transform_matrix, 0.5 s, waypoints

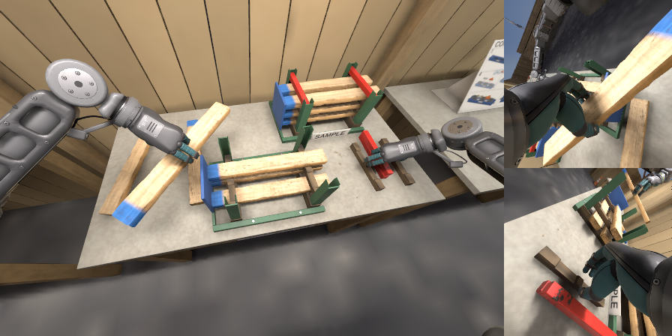R 486 -542 58, 32 -1 -95, 1 100 -1, 31, tips 15 23 124, 24 70 126, 6 70 125, -10 40 66. L 523 131 231, 28 -14 -95, 61 79 6, 50, tips 15 -14 124, 23 -79 125, 6 -79 125, -10 -43 56. Base. Head -10 60. Camera 226 -12 608, 49 -9 -87, -17 -98 0
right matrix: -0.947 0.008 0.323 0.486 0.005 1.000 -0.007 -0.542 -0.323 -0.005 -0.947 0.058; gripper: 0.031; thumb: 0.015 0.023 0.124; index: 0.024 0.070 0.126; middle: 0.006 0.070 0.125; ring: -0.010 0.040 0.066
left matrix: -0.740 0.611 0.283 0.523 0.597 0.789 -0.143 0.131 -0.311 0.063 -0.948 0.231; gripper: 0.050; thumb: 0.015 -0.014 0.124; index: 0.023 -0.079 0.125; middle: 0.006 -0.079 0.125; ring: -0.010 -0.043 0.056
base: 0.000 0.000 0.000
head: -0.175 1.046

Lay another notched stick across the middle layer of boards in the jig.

right matrix: -0.946 0.008 0.323 0.486 0.006 1.000 -0.007 -0.542 -0.323 -0.005 -0.946 0.058; thumb: 0.015 0.024 0.124
left matrix: -0.257 0.945 0.202 0.467 0.915 0.306 -0.265 -0.040 -0.312 0.116 -0.943 0.245; gripper: 0.035; thumb: 0.015 -0.033 0.121; index: 0.023 -0.069 0.124; middle: 0.006 -0.070 0.123
